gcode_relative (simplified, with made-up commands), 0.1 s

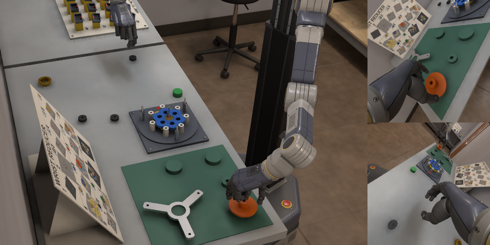R 380 -343 134, 0 0 -100, 26 97 0, 37, tips 15 21 124, 24 73 125, 6 73 125, -10 41 66, -22 39 59. L 540 430 52, 0 1 -100, -65 76 0, 47, tips 15 -4 125, 15 -88 125, 6 -44 74, -10 -40 66, -22 -39 59. Base. Camera 1349 1070 1125, -52 -58 -63, -77 64 4

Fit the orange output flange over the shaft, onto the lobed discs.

T1 G91 G1 X0.0 Y0.0 Z0.0 A0.0 B0.0 C0.0 S36.6
T2 G91 G1 X0.3 Y0.1 Z-3.6 A0.0 B0.0 C0.0 S33.4
T2 M100 (thumb) 0.0 -4.0 0.0
T2 M100 (index) 0.0 4.3 -0.1
